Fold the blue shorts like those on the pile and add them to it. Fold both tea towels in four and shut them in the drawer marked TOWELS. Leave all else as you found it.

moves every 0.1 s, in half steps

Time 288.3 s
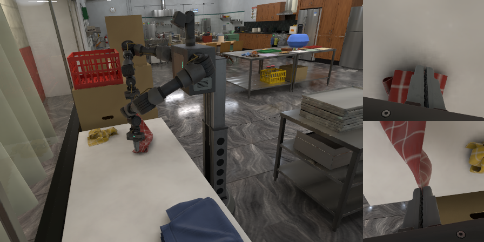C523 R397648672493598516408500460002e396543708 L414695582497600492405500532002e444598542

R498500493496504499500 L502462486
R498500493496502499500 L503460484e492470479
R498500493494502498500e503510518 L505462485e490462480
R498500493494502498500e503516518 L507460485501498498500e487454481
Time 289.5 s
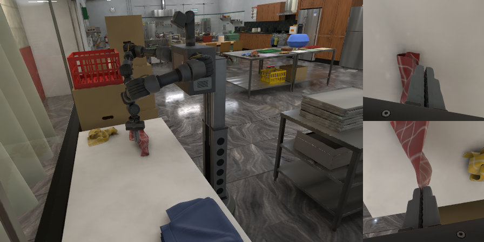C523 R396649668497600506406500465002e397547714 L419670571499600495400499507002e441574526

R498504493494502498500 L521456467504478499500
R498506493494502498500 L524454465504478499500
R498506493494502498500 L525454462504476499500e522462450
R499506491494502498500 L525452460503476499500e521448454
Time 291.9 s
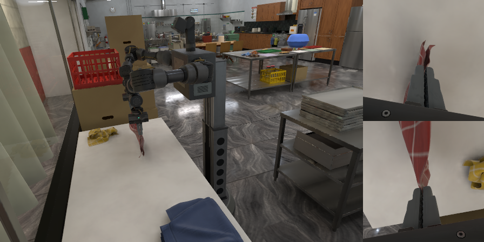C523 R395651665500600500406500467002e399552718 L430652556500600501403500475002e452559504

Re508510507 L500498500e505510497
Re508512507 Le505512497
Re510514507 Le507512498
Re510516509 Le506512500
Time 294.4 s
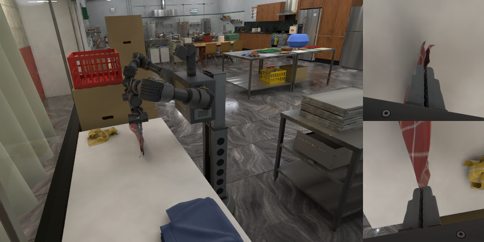C523 R395652665500600500406500467002e408566722 L430652556501600501403501475002e460571504

R537504495499502489500e509484499 L542504492506496494500e531486476
R550502495498502487500e509486499 L556504488509496490500e541480469
R550500493499502485500 L559502487511496491500e543482470
R550502493499500485500 L556504488512496489500e540494467
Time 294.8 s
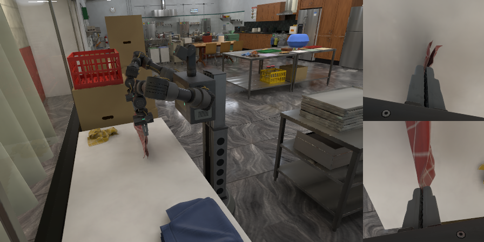C523 R404652663509600499406508468002e409564722 L440652553506600507404507473002e467567499

R548504494499500485500 L554504490512494489500
R546504494498500487500 L554504490510494488500
R548504494500502485500 L556504488509496490500
R549502492500502485500 L556504488509496490500
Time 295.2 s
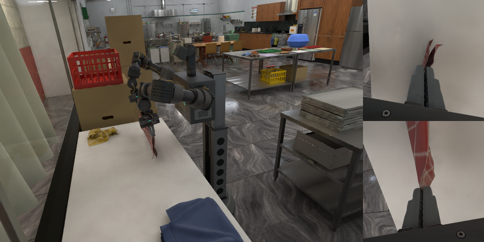C523 R413653662518598498407516468002e409565723 L451653551512598514406516470002e474569492

R549502492499500485500 L556502490509496490500
R547502492498500487500 L554502490510496488500
R548504494498500487500 L554502490510496488500
R544504495500502487500 L549504490509496490500
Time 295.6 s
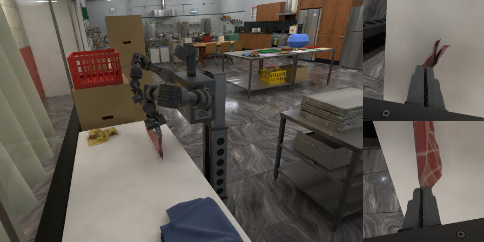C523 R423653661526596497408524468002e408567723 L461654549518596521408524469002e482573485

R539502496500502487500 L545502491509496492500
R533500496499500489500 L538502493506496494500
R527500496499500491500 L529502495506498494500
R520502498 L522502497e520502490
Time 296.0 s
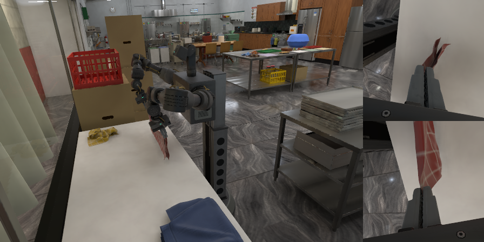C523 R429654660532595497410530468002e407569723 L468654548522594526410530468002e488576481

R513504500499500496500 L516502497503498497500
R503512499501500496500 L503508497503498497500
R495520496502500494500 L493518496502500494500
R485526493 L485528493
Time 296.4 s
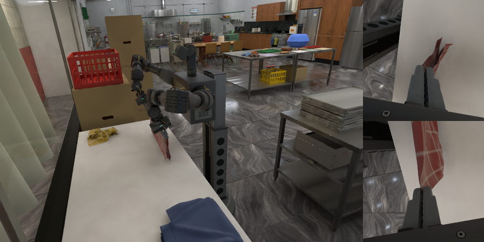C523 R429656659535594497411533469002e406571722 L469656547524593527411532469002e490577480

R477530493501500496500 L480532491501500496500
R475532492501500496500 L475532492
R473532492501500496500 L471532491501500496500
R466534487 L466534487
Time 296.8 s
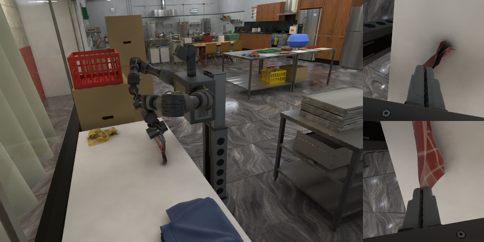C523 R424662658538593498412535469002e403575719 L464663545527592528412535469002e485581480

R461536485501500498500 L461536485501500498500
R455540484501500498500 L455538484501500498500
R453540483501500496500 L453540483501500498500
R455540484 L455540484501500498500e468516515
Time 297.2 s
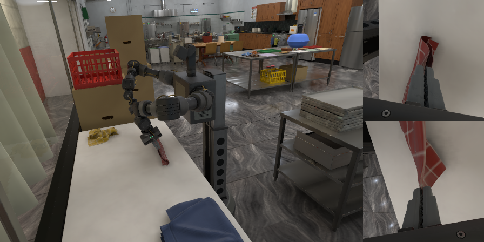C523 R415670655540592498413537469002e400580713 L455670542528592528412537469002e480586482

R456540486503500499500 L457540484501500498500
R458540487503500499500 L458538487499500496500
R461540485501500496500 L460540487499500496500
R461542485502500494500 L460542487500500494500
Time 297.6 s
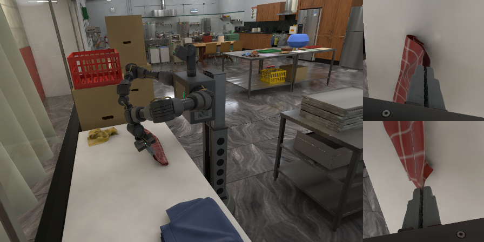C523 R407678652542591500414540469002e397585706 L447678540531591528413539470002e473590486

R461542485502500494500 L461542485500500494500
R461540485501500496500 L461540485498500493500
R464540489501500496500 L462538486497502495500
R466538489501500496500 L466538489499502496500
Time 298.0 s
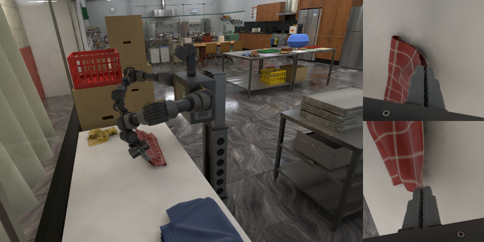C523 R400686649545589501415543470002e394591698 L439686537535589528415543470002e465594491

R468536490502500494500 L468534490499502496500
R468534488502500494500 L468534488500500494500
R468532488502500494500 L468532488500502494500
R470530488503500497500 L469532490500502494500
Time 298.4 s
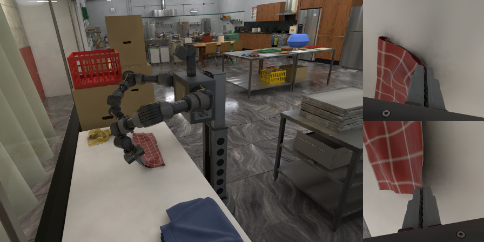C523 R394693647549587502417547470002e393596689 L433693535540588528417547471002e458599498

R471528491503500497500 L471528491497502495500
R477524493501500496500 L477524493497500495500
R482520492501500496500 L481520494
R487514494 L487514496501500498500
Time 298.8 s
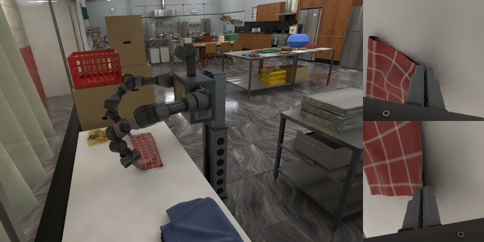C523 R389697645551586503418549471002e393601681 L428697533542587527418549471002e452602504

R491510495501500498500 L491510495
hold
R498502499 L498502499498500499500
hold
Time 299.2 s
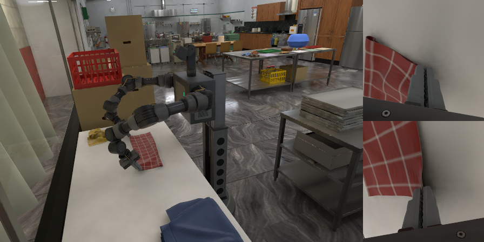C523 R388698645551586503418550471002e393602678 L427698533543587526418549471002e451603506

hold
hold
R492498498 L489498496
R485498495499500502500 L477498493499500502500
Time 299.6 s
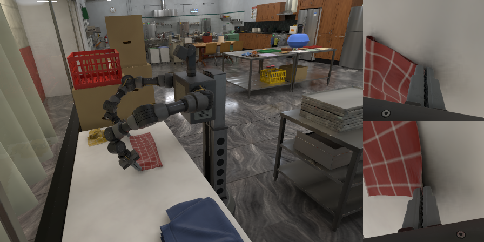C523 R387698645551586503418550471002e393602678 L426698532543587526418549471002e450603507

R479500493499500504500 L468500490499500504500
R477502493498500506500 L468500490498500506500
R477500493498500506500 L468500490
R480498491 L468500490499500504500
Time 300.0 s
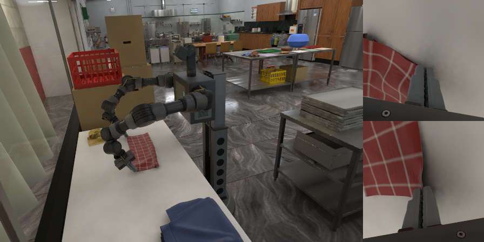C523 R383698643548587502417547470002e393602675 L420698530540588526417547470002e447604511

R480500491499500504500 L468500488499502504500
R479500493499500504500 L468500490498500506500
R483500495499500504500 L473500492
R489500496499500504500 L481500494499500504500
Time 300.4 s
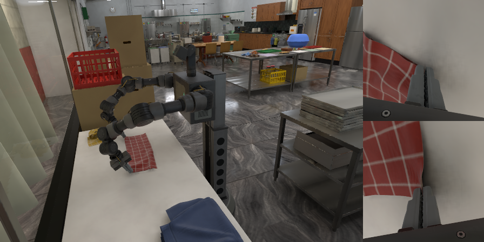C523 R379698642547589501416545470002e394603672 L414698528538589525415544470002e444604516

R494500498 L491500495
L496498499
hold
hold
L500500500
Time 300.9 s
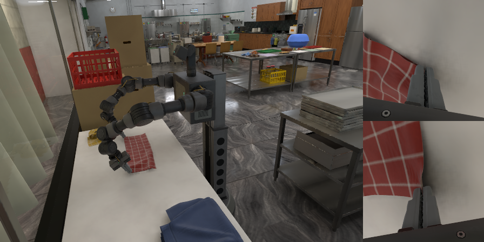C523 R379698642546589501415544470002e394603672 L413698528537590525415543470002e443605517

R498500499 L494500498
R496500499 L487500496499500504500
R494500498499500502500 L478500495
R494500498499500504500e498506506 L475500492496500505500
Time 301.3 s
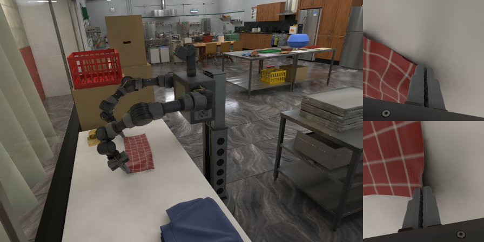C523 R378698641545589501415543470002e394603672 L410698527536590524414542470002e443605518

R495500496e499508502 L473502493496500505500
R494502498499502502500 L473500493498500508500
R494502498499500502500 L477500495498500506500
R494500498 L482500492499500504500
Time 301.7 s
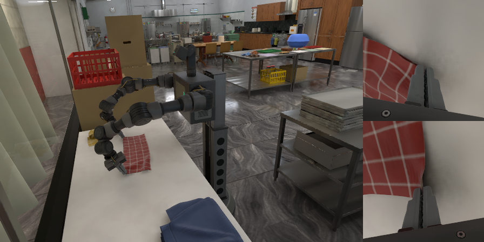C523 R377698641544590500414541469002e394604672 L405698526532592522413538469002e441606522

R498500499499500502512 L489500496499500502512
R500498500
hold
hold
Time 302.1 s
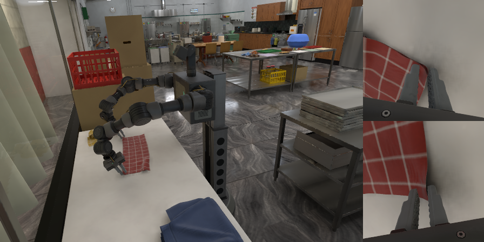C523 R376698641543590500414541470014e394604673 L404698526532592522412537469014e440606524

hold
hold
R500500500500500500510 L500498500500500500510
R502498501
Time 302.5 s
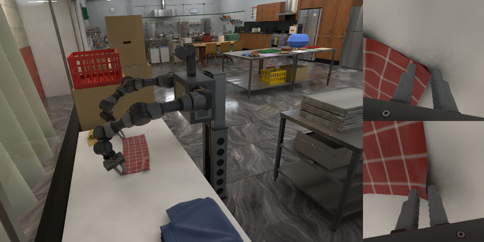C523 R376698641543590500414541470015e394604673 L404698526532592522413537469024e440606523

R502498501500500500512 L502498501
hold
R496494499 L498494499
R490484497 L490484497
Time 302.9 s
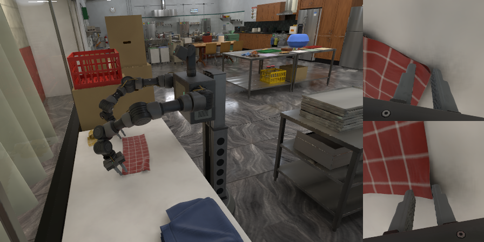C523 R376697641543590500414541470026e394603673 L404697525532592522413537469024e440606523

R485472495 L485472495
R483462495 L481460494e491474520
R492448499498500506500 L494448494496504505500e509448486
R510430509495500515500 L515430492491514514500
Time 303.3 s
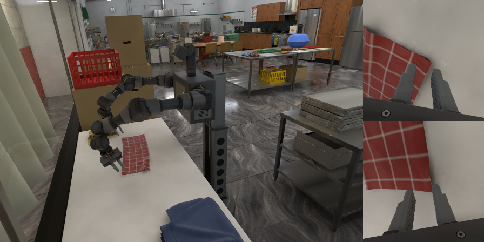C523 R374690640541591499413539469026e394599671 L402690524530593521411535470024e439601525

R526420519493500523500 L534420492487522521500
R534418519492500527500 L540416494483526526500
R536430520492498525503 L540430498486528523505
R534444519494496519500 L537444501492532518500
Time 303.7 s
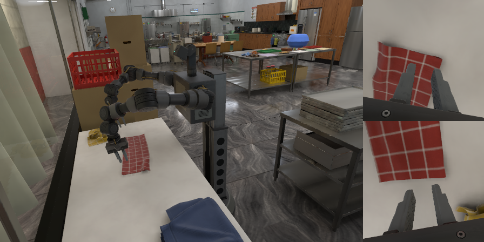C523 R380675644525597494408522467026e395586694 L409675523517598507403518484029e452583508

R533456521498494514508 L537458501496536511510
R535460522501492511500 L539460502499536508500
R537462522501492509506 L542462505500538506505
R537462522501492509500 L544462506502538507500
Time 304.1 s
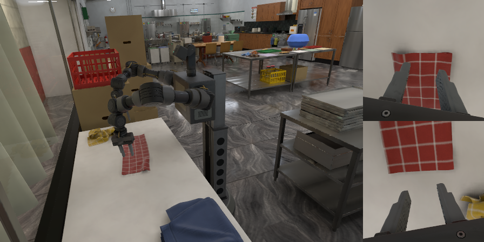C523 R387667648517598495408514463040e397580704 L417667524512599502401512509040e461575501

R537466522503492509505e518466529 L542466507502538507505e540462479
R537468522503492509500 L542468507500538506500
R538470520503492511505 L542470507500538506505
R538472520501492511500 L543474509500538506500
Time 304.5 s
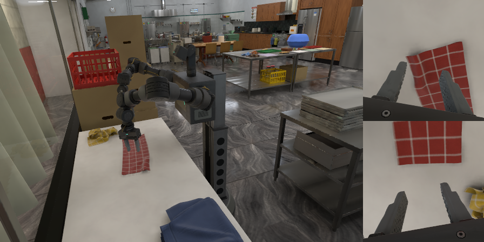C523 R394661652510599498410508458050e401574710 L425661525507600500406507534050e469568497

R538476520501492511505e516474522 L541478511501538509505
R538482520501492509500e520464517 L542482513501538509500
R536486520503492509503e518464510 L538486512502536507504
R533492517502492507500e514476509 L535490509501530504500
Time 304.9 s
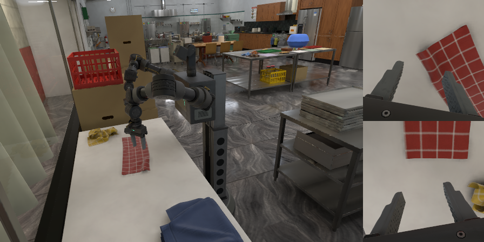C523 R401657656503600499412502453058e404568714 L433657528502600500417501556059e476565493

R525494514502494507500e510484509 L527494508501524504500
R516498509501496504500 L521498507501518503500
R511500506 L513500506499512502500
R506500502
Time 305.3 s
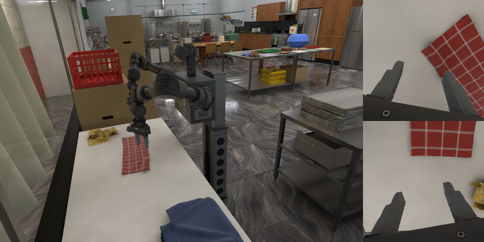C523 R404657658500600500413500451058e406566715 L437657529500600500424500565059e479564491

hold
hold
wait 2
B500500496
B500500489
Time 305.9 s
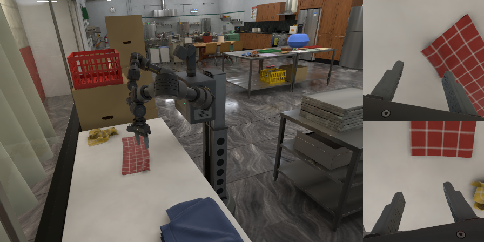C523 R404657658501600500413500451058e406566716 L436657529500600500424500565059e479564491

B500500480
B500500471
R501500504 B500500464
B500500456
